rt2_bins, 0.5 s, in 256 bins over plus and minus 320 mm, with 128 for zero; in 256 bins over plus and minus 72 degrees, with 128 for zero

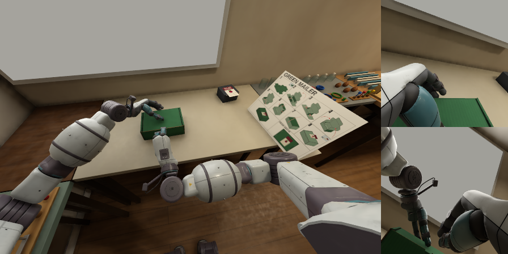R 551 60 128, 88 3 -47, 47 2 88, 0, tips 20 52 154, 30 66 155, 6 64 155. L 752 68 89, -5 -77 -64, -99 -4 12, 80, tips 22 -8 154, 30 -108 155, 6 -108 155. Base. Head -10 50. Camera 175 -13 618, 63 -11 -77, -17 -98 0

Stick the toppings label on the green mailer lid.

0 149 86 130 128 133 130 214 128 122 128 128 134 128 128 134 128 131 139 149 137 119 109 143 130 122 128 128 134 128 128 135 128 128 128 128 128 128
